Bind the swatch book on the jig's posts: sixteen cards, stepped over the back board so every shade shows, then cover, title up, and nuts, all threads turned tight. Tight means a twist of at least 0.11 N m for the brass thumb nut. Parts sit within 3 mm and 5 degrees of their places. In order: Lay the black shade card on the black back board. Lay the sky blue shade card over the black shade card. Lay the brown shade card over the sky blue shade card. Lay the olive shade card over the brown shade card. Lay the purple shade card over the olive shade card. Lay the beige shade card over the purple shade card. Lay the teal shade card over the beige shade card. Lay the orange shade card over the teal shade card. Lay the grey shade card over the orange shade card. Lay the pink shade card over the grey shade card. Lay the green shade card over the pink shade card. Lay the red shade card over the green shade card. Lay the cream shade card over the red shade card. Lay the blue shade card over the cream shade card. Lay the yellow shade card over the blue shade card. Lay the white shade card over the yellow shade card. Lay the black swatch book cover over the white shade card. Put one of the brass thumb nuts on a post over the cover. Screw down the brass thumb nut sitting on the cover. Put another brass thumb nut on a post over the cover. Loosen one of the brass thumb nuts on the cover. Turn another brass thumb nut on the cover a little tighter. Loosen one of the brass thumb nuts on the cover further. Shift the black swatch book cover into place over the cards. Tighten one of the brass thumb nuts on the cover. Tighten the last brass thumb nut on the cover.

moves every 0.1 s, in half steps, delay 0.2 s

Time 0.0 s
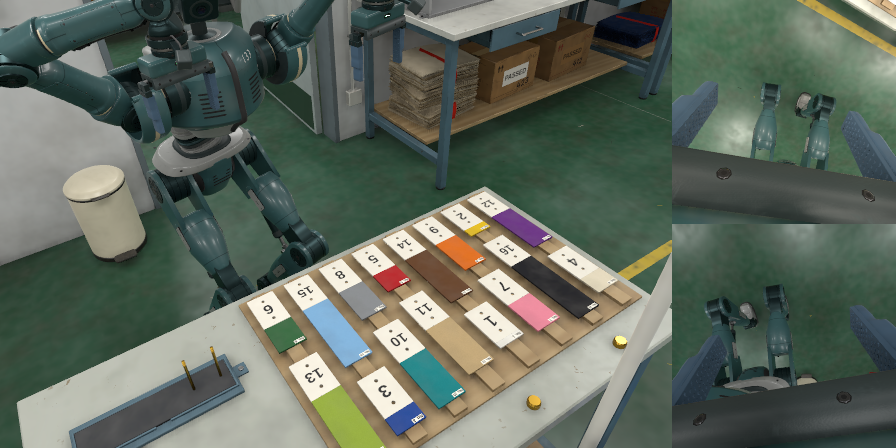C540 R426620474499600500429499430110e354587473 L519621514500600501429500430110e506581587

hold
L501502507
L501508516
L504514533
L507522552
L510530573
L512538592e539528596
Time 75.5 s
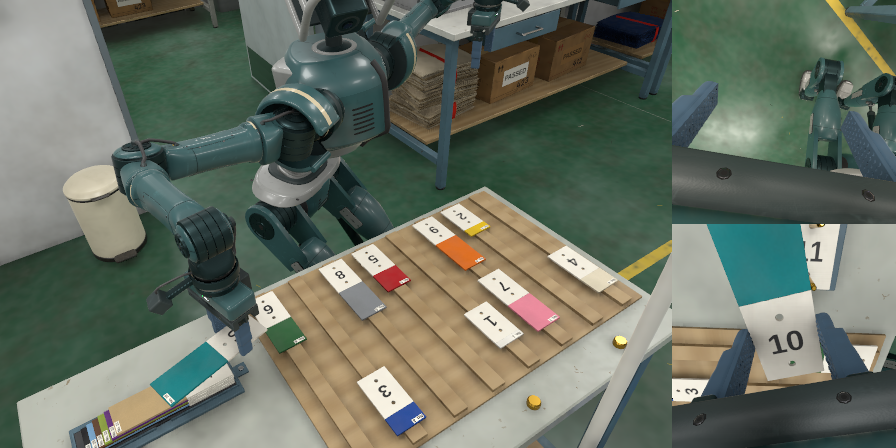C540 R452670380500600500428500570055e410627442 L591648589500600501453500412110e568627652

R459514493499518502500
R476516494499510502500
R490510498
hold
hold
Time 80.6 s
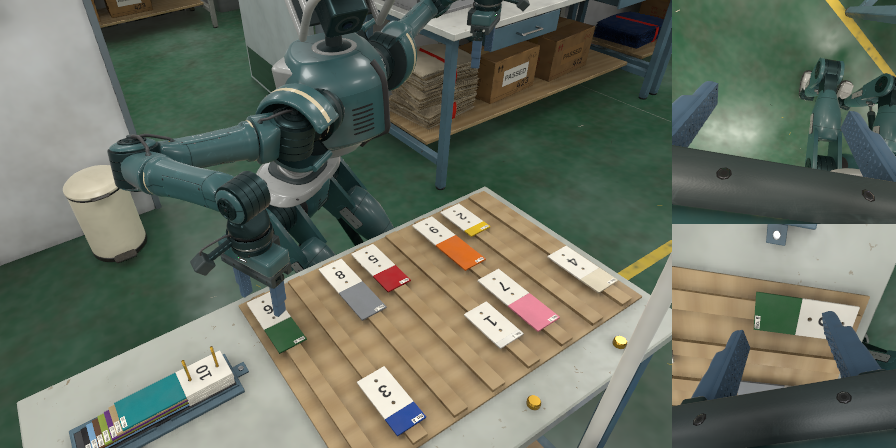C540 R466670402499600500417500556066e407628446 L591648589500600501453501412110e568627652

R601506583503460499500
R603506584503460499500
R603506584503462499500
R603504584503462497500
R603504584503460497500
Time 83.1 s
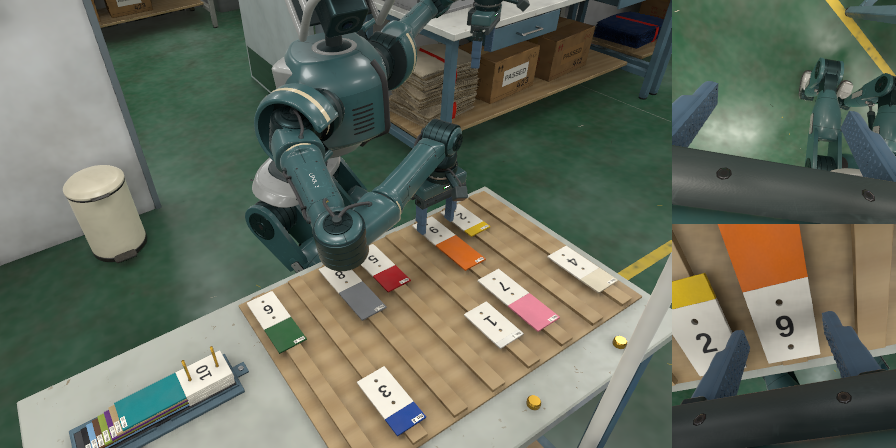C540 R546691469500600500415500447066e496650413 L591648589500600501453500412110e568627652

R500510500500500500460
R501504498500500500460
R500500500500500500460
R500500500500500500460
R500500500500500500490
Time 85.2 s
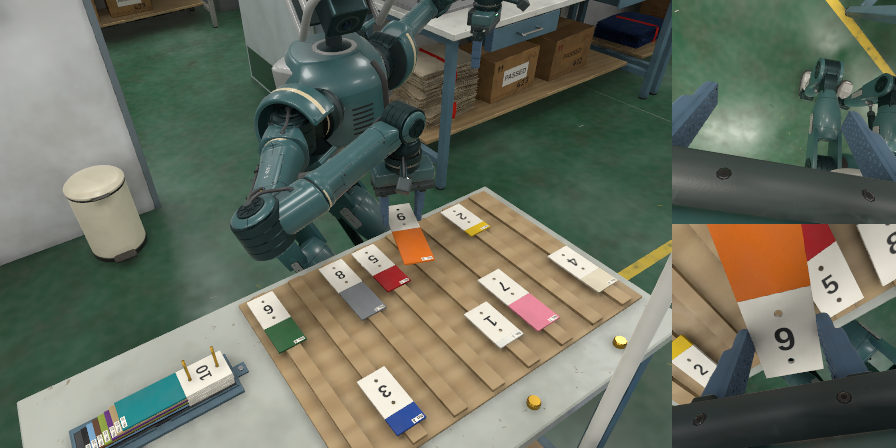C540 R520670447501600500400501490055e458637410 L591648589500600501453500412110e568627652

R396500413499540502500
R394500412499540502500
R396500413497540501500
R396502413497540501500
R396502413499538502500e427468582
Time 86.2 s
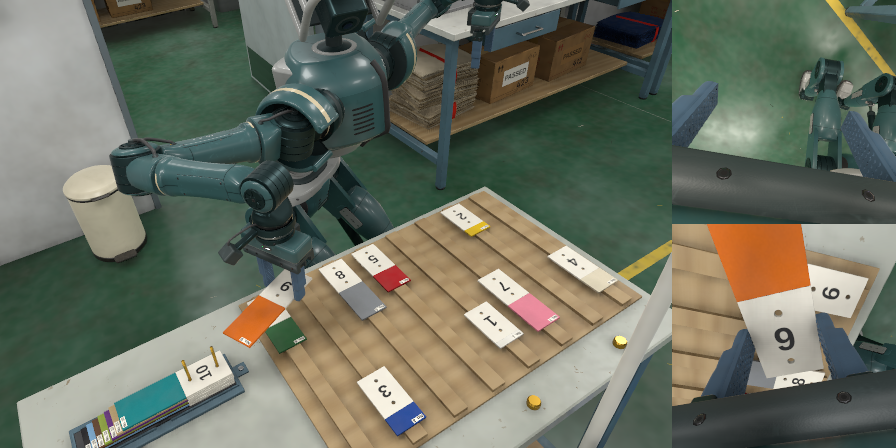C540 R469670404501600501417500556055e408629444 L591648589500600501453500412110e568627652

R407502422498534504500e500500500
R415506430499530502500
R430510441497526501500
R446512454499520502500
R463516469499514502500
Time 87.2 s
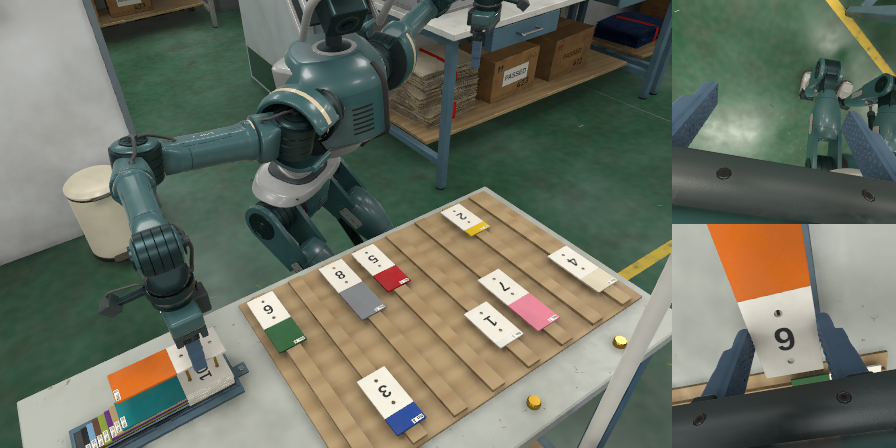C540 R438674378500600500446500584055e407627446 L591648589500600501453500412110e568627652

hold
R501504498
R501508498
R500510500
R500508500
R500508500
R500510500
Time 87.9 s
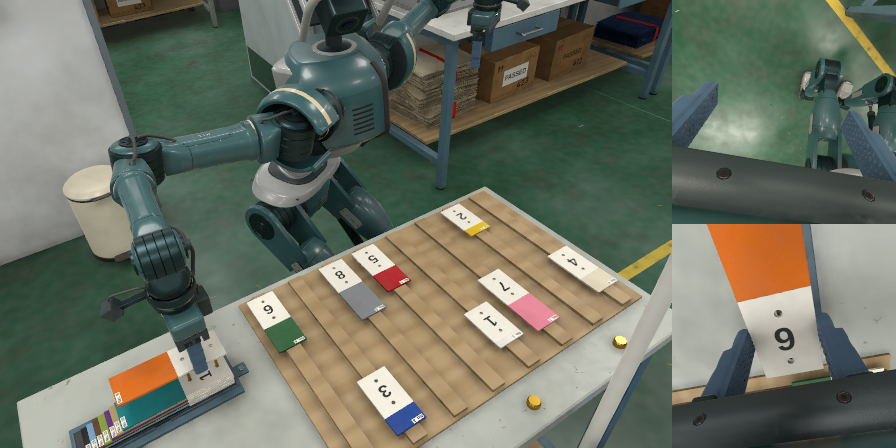C540 R438676378500600500446500584055e407627446 L591648589500600501453500412110e568627652

R500510500
hold
R500502500
hold
hold
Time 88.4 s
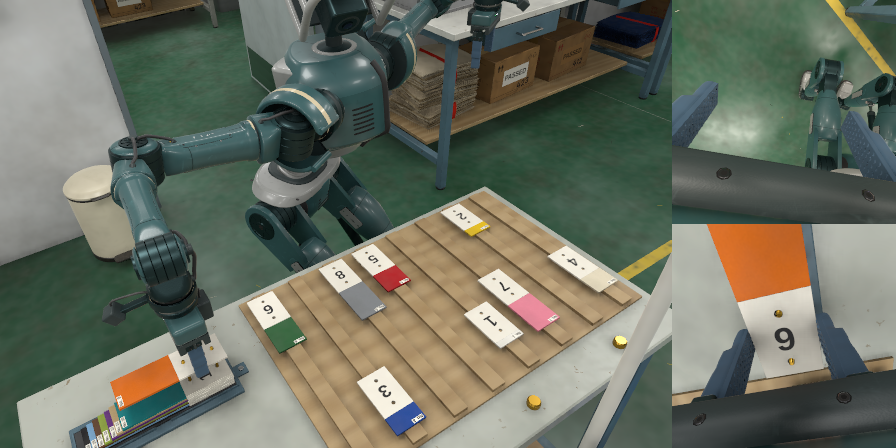C540 R438678378500600500446500584055e407627446 L591648589500600501453500412110e568627652

hold
R499512502
R499526502
R498542499e497514501
R498550499
R500536500
R500514500500500500511
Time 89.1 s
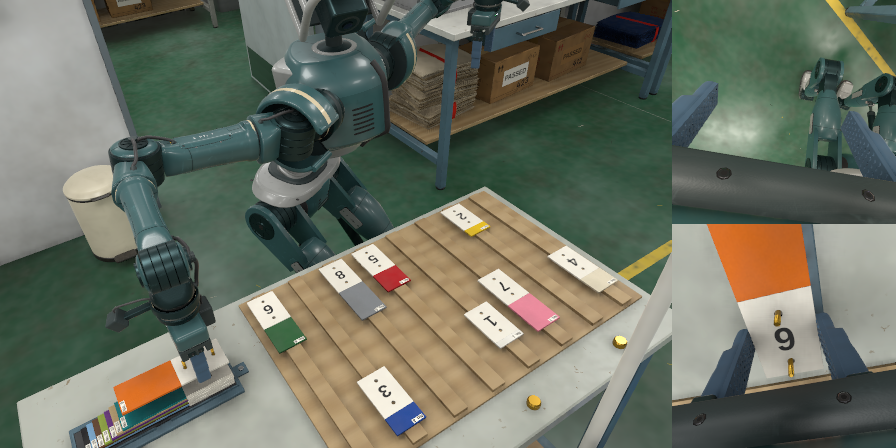C540 R438684378500600500446500584055e407630446 L591648589500600501453500412110e568627652

hold
hold
hold
R500498500
R500490500
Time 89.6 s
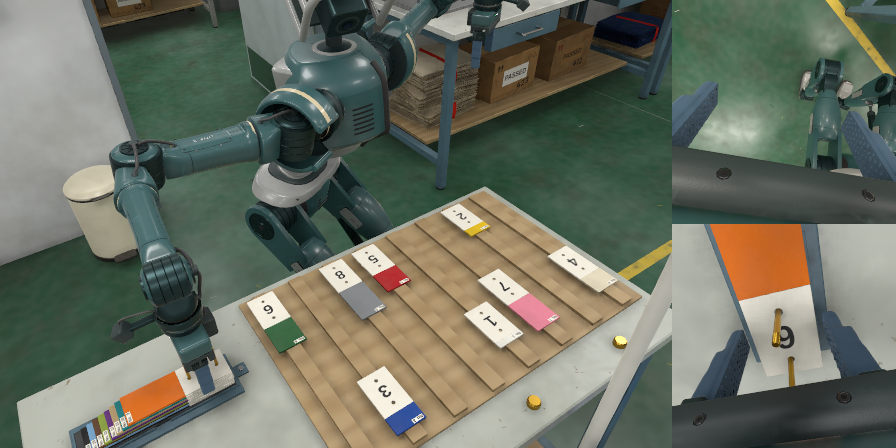C540 R438687378500600500446500584066e407630446 L591648589500600501453500412110e568627652

R499476502
R499454502
R505438504500498500500
R524434519500484500500e498494504
R547440538500466500500
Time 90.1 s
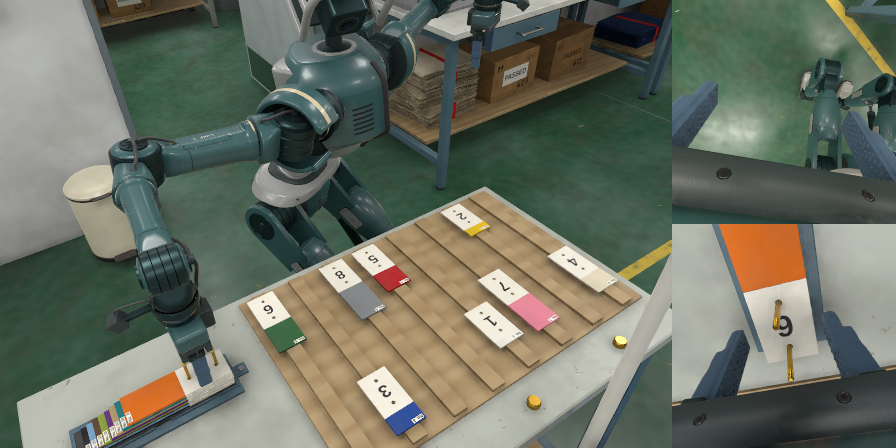C540 R438680378500600500446500584066e407628447 L591648589500600501453500412110e568627652

R567462556500452500500
R581484568502446501500
R586498573502444501500e497508503
R586504573503442499500e503510493
R588506573501442498500e506512487
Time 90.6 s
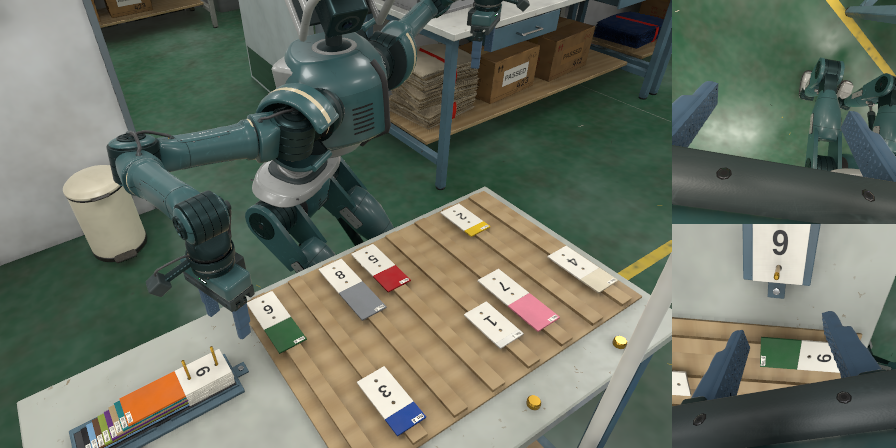C540 R453670391499600500419500559066e406627448 L591648589500600501453500412110e568627652

R588508573503442499500e512510477
R587510575503442499500e518510469
R588512573503442499500e527508459
R586516573501444498500e533508453
R584524572503444499500e541512446
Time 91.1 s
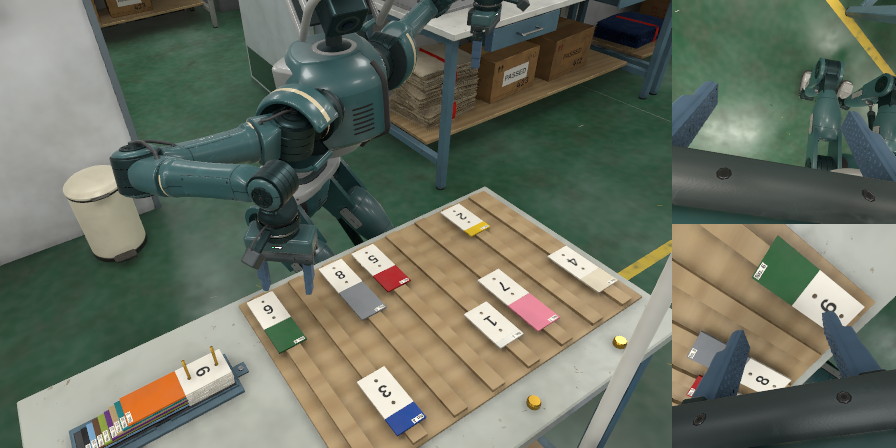C540 R476671411499600499400499510066e408630444 L591648589500600501453501412110e568627652

R577530564503448499500e544516445
R566536555503452499500
R551542542501458498500
R536546533501466498500
R522544520500474500500
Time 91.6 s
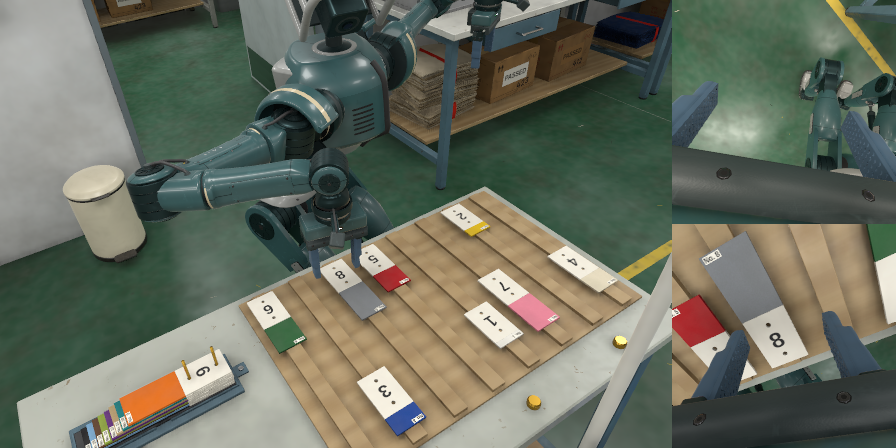C540 R496680428500600500409500460066e421633428 L591648589500600501453500412110e568627652

R510536511500482500500
R503522503
R500506500501498498500
hold
R500500500500500500500
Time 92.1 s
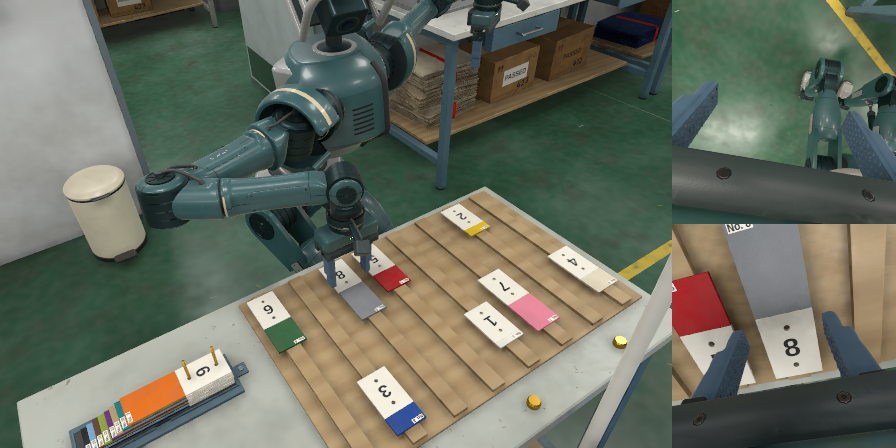C540 R499687431500600500415500447066e424633426 L591648589500600501453500412110e568627652

R500502500
R497514501
R497526501
R497530501
R499526502
R500518500
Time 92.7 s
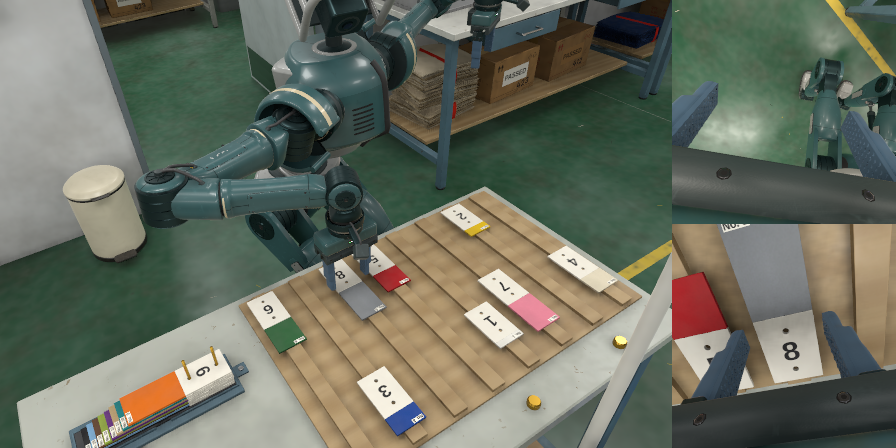C540 R499691431500600500415500447066e424633426 L591648589500600501453500412110e568627652

R500508500500498500460
R500502500500500500460
R500500500500500500460
R500500500500500500460
R500500500500500500490
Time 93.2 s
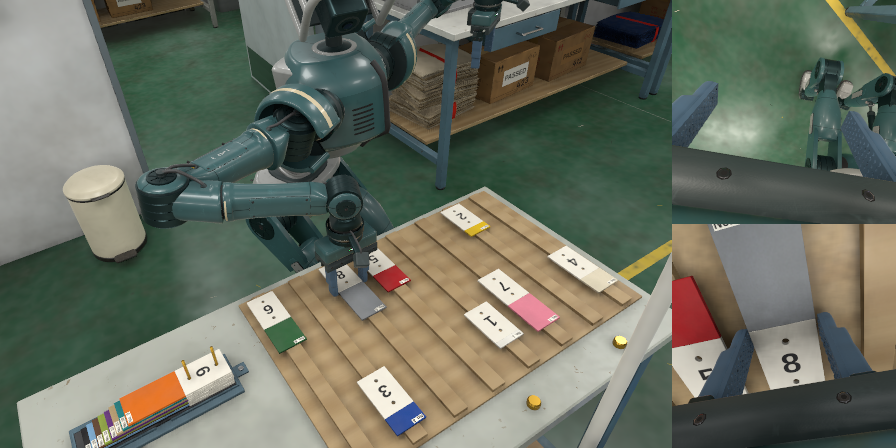C540 R499694432500600500415500447056e424632426 L591648589500600501453500412110e568627652

R500500500500500500490
R500500500500500500490
hold
R500498500
R501490498
R499476497500504500500
R498458495500512500500
R493440490500522500500
R478428480500534500500
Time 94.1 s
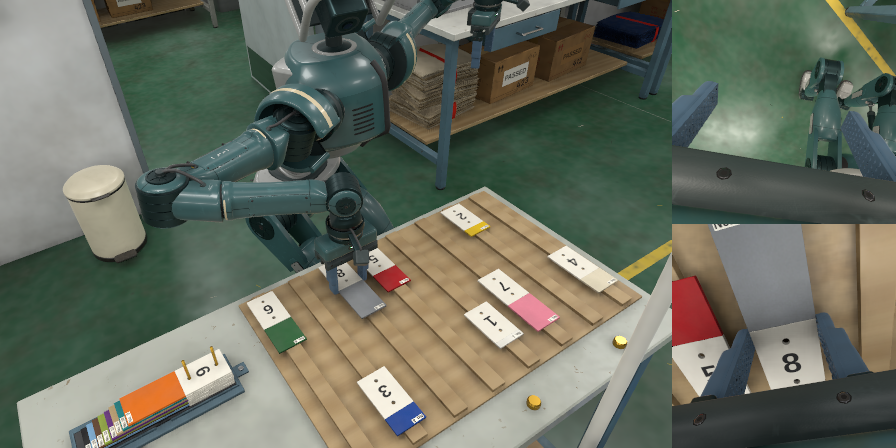C540 R499692431500600500415500448055e424632427 L591648589500600501453500412110e568627652

R460424467500544500500e465500530
R437434449500550500500e454500545
R421450435500552500500
R412468427499554502500
R411482424499554502500
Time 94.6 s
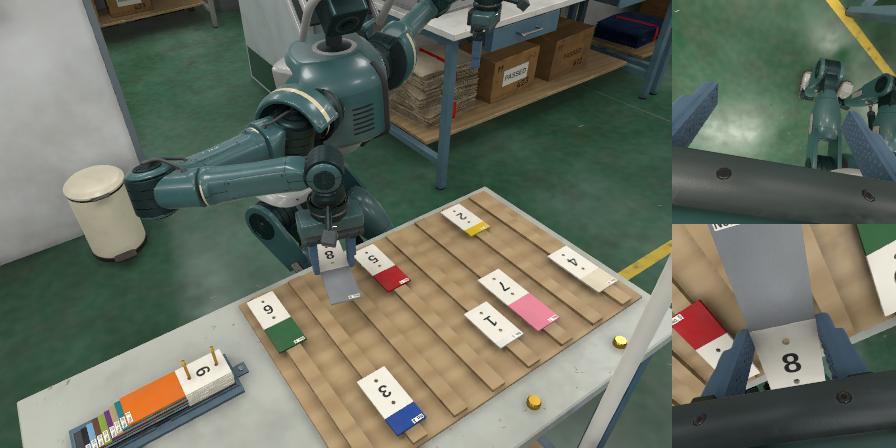C540 R488673422501600500401501483055e414632437 L591648589500600501453500412110e568627652

R408492421499556502500
R407498422499554502500e478494536
R407500422497554501500e484498528
R409502423497554501500e490496518
R407502422499554502500e497492507
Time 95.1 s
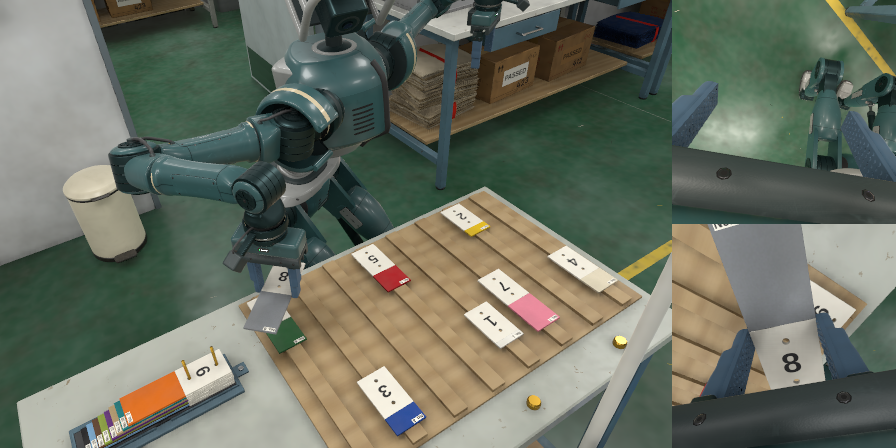C540 R465670402501600501405500532055e406629448 L591648589500600501453500412110e568627652

R411502424499552502500e503492497
R419504430497548503500e506494492
R429506438497542503500e508496486
R440508448499536502500e509500484
R453512458499528502500
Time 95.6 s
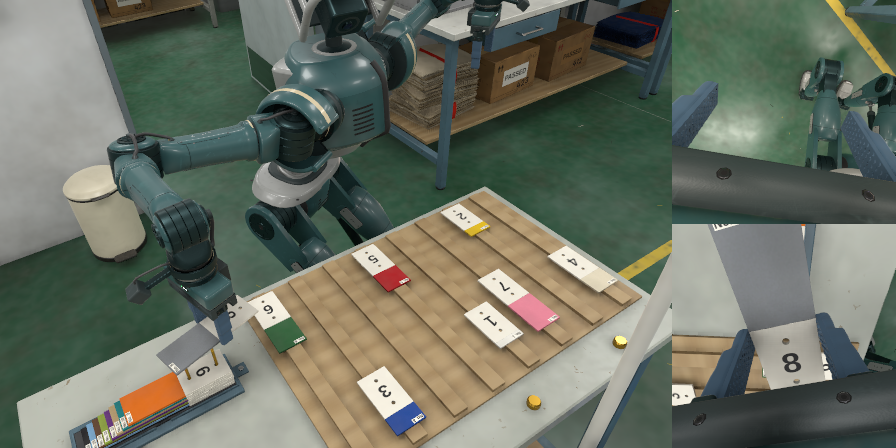C540 R442670383500600500431500572055e406628447 L591648589500600501453500412110e568627652

R469516471497518501500
R482516481497510501500
R491510490
hold
R500500500500500500500
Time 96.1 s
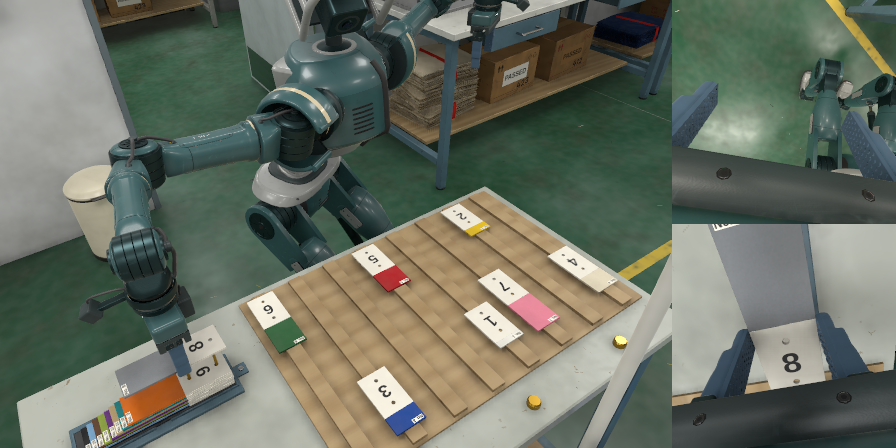C540 R432673374500600500446500584055e408628445 L591648589500600501453500412110e568627652

hold
hold
R502504501
R502508501
R503510499
R503510499
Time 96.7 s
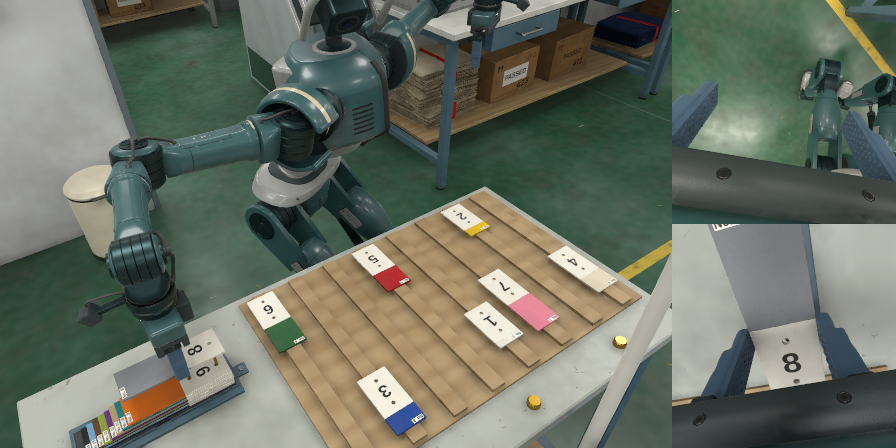C540 R432674374500600500446500584055e408628445 L591648589500600501453500412110e568627652

R502512501
R499512502
R498508499
R500504500
hold
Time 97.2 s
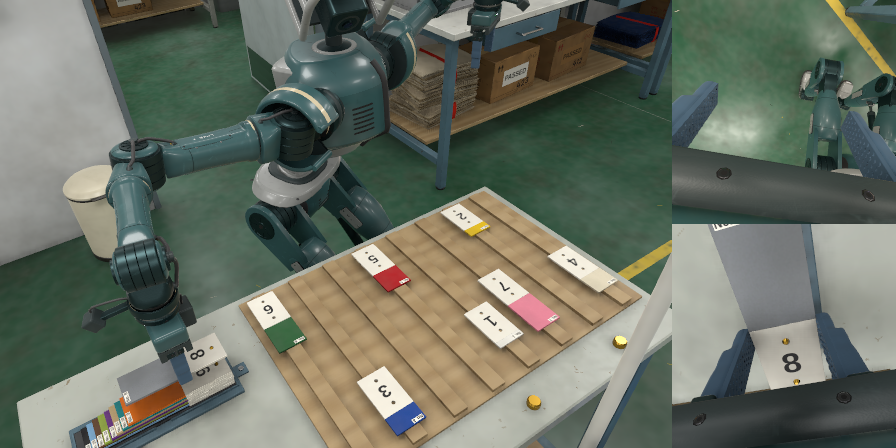C540 R432677374500600500446500584055e408628445 L591648589500600501453500412110e568627652

R500500500
hold
R500508500
R500520500
R500532500
R500542500
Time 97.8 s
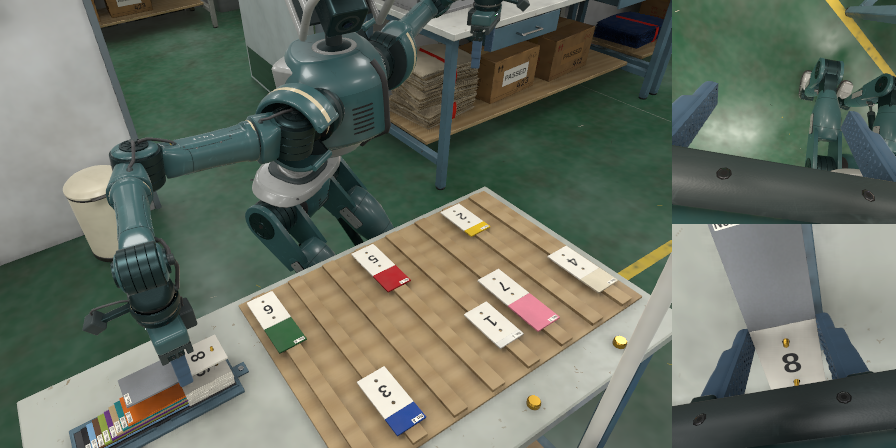C540 R433679374500600500446500584055e408629445 L591648589500600501453500412110e568627652

R499536502
R500520500500500500511
R500506500
hold
hold
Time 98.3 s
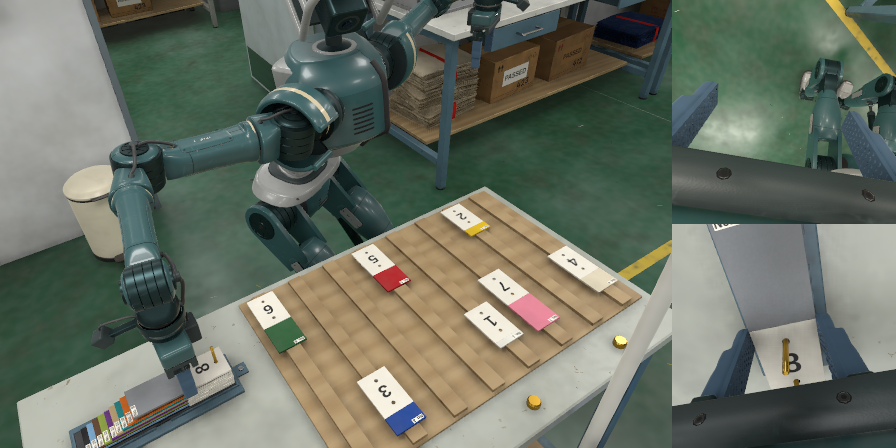C540 R433686374500600500446500584060e407630445 L591648589500600501453500412110e568627652

hold
R500492500
R500482500
R500462500e502502496
R502444501500498500500
R525436507500492500500
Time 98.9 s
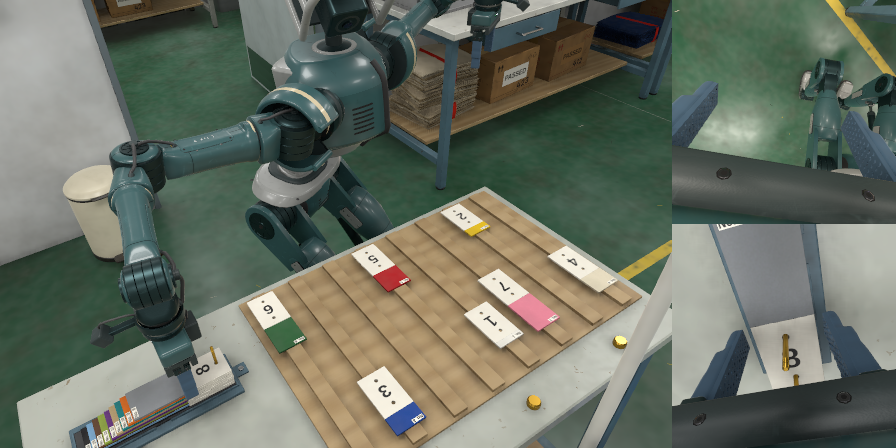C540 R433684374500600500446500584066e407630445 L591648589500600501453500412110e568627652

R559438519500482500500
R593458532500472500500
R613480541502464501500
R623496543502462501500e520510469
R628504543501462498500
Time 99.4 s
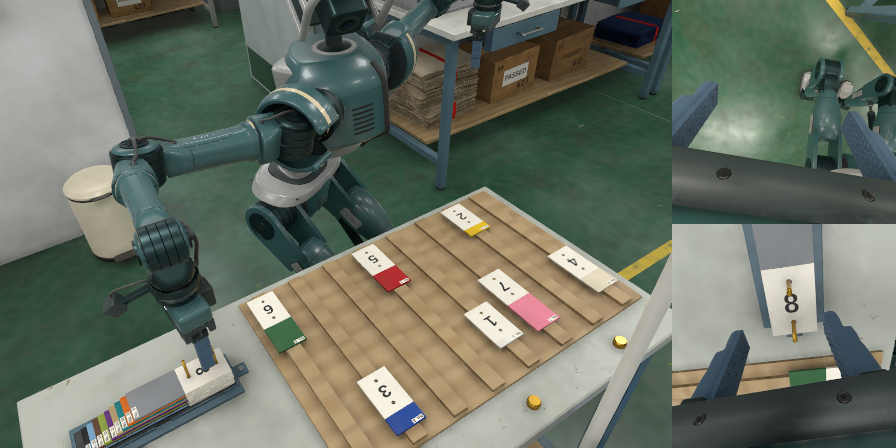C540 R444670378500600499436501577066e409627444 L591648589500600501453500412110e568627652

R628504543501462498500
R627504545503462499500
R624506546503462499500
R624506546501462498500
R625504544501462498500
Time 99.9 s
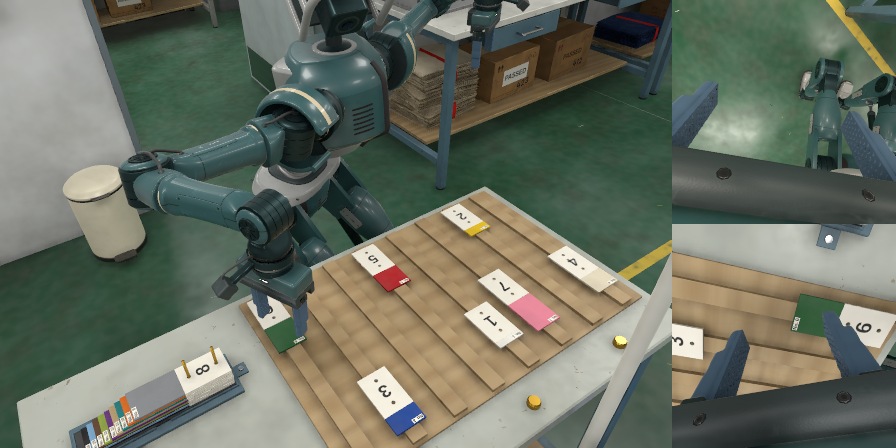C540 R476670390499600500414500550066e417630433 L591648589500600501453501412110e568627652

R627504544501462498500
R625506544501462498500
R626506546500462500500
R623504543500464500500
R627504544501462498500e622526466
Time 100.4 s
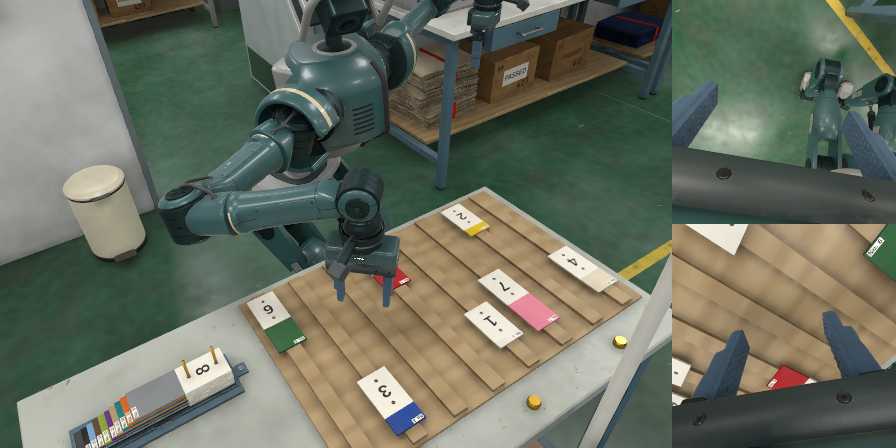C540 R512671403500600500401500514066e444639414 L591648589500600501453501412110e568627652

R624506546501462498500e621514479
R622510545500462500500e619502488
R622516545500462500500e616494498
R619520541501464498500e612490508
R609526539501466498500e598500515
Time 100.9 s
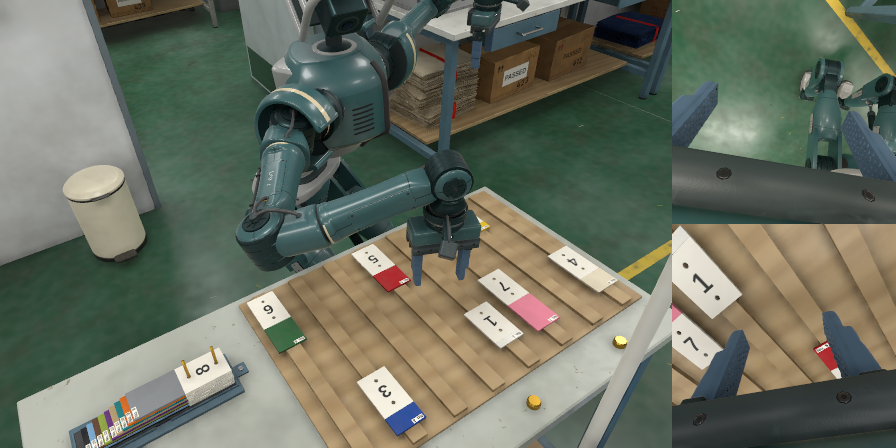C540 R542672414499600500402499482066e471642409 L591648589500600501453501412110e568627652

R597534534499468497500e590508520
R576540527500474500500
R556544518501480498500
R533542510501484498500
R515536505499490497500
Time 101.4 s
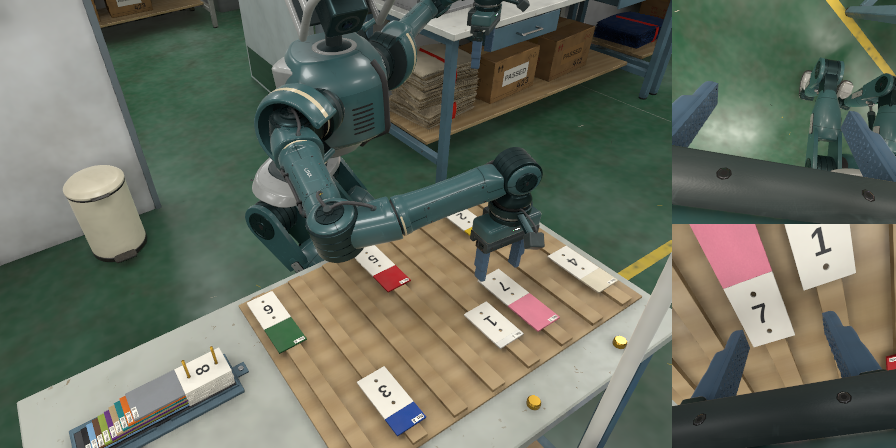C540 R569679424499600500411499454066e497643413 L591648589500600501453500412110e568627652

R504522502
R500510500
R498502499500500500500
hold
hold
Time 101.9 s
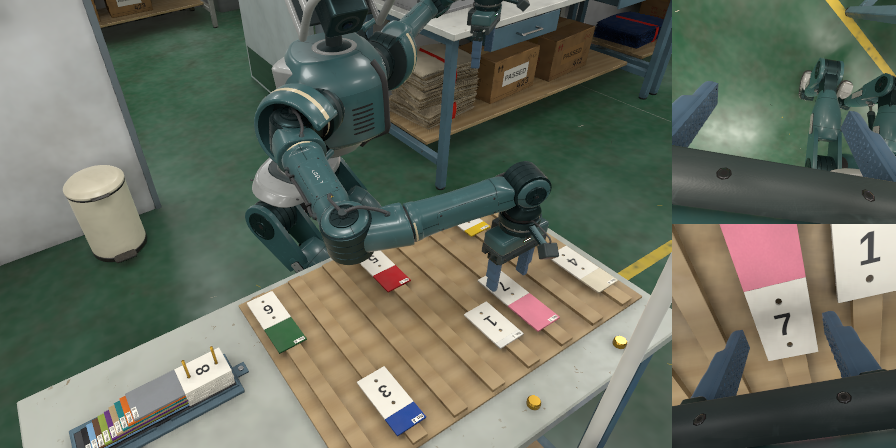C540 R574687426500600500415500447066e500646414 L591648589500600501453500412110e568627652

R500508500
R502520501
R501528503
R499530502
R498522499
R500512500500500500460
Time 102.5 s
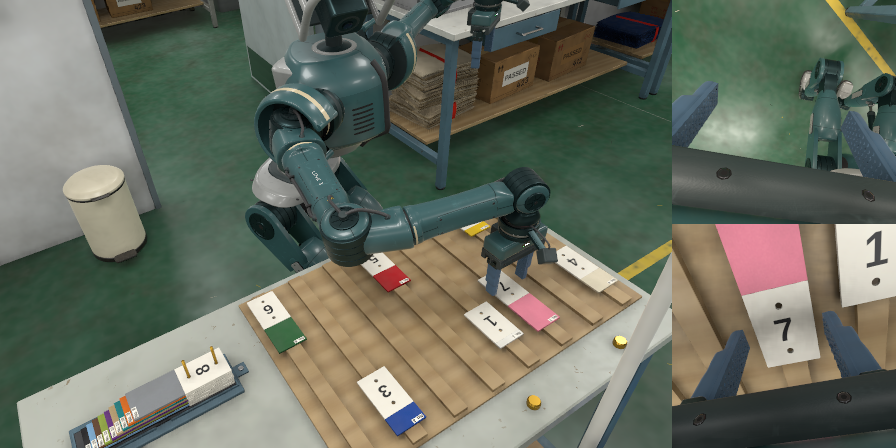C540 R574691426500600500415500447066e500648414 L591648589500600501453500412110e568627652

R500504500500498500460
R500502500500500500460
R500500500500500500490
R500500500500500500490
R500500500500500500490
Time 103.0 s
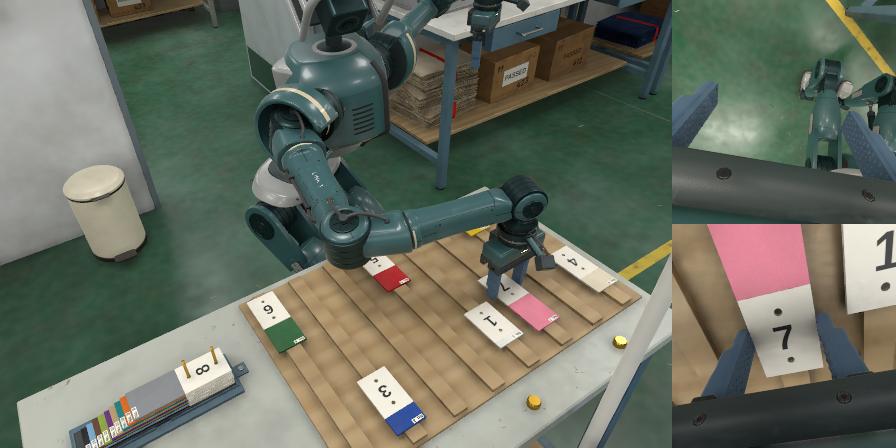C540 R574693426500600500415500447055e500648414 L591648589500600501453500412110e568627652

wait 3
R500494500
R500482500500502500500
R498462499500506500500
R493442497500512500500
R472428490500520500500
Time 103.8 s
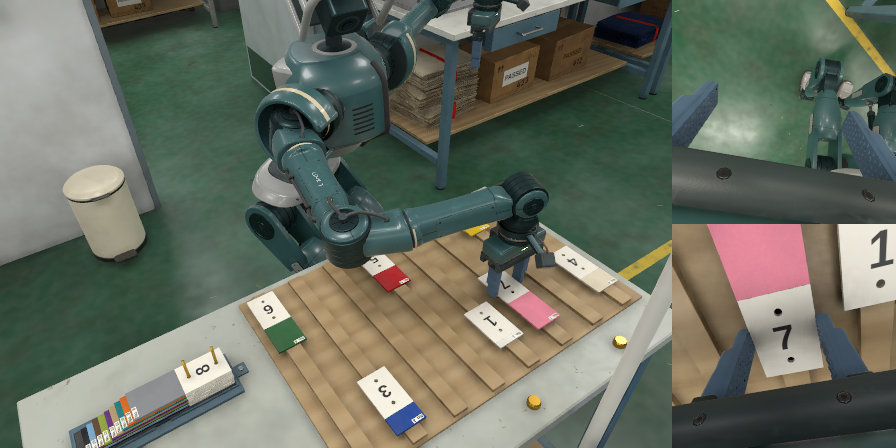C540 R574690426500600500414500448055e500647414 L591648589500600501453500412110e568627652

R447422481500528500500
R421430472500534500500e427458477
R398446464502538501500e401464476
R382468460502538501500e385482484
R377484457502538501500
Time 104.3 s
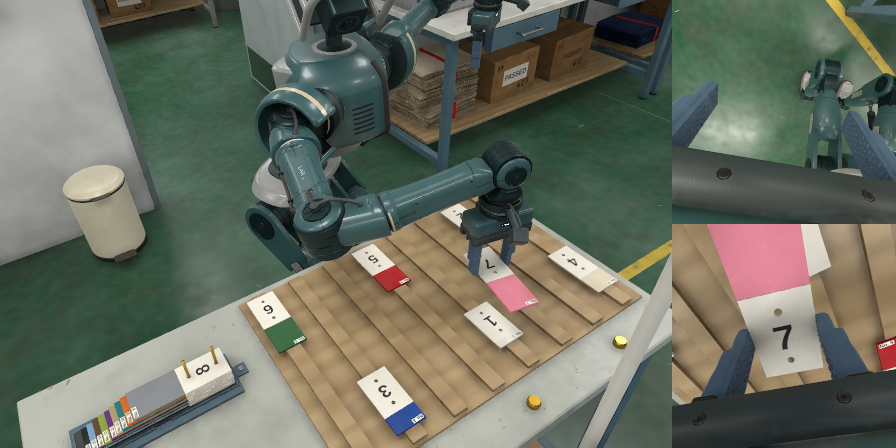C540 R557672420501600500404500472055e485638410 L591648589500600501453500412110e568627652

R375494456501540503500
R373496456499540502500
R373500456499538502500
R371500455499538502500
R373500456502540501500
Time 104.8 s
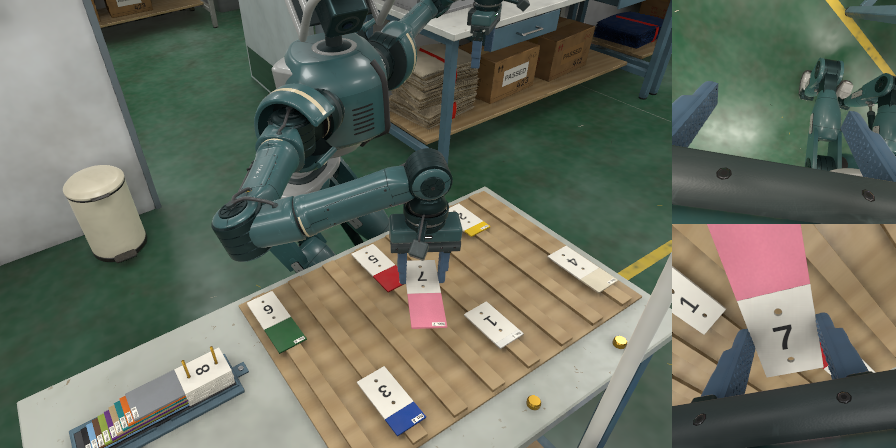C540 R528670410501600500400501504055e459638410 L591648589500600501453500412110e568627652

R375498456500540500500
R375498456499538502500
R373500455499538502500
R375500456499538502500
R375500456499538502500e433482563
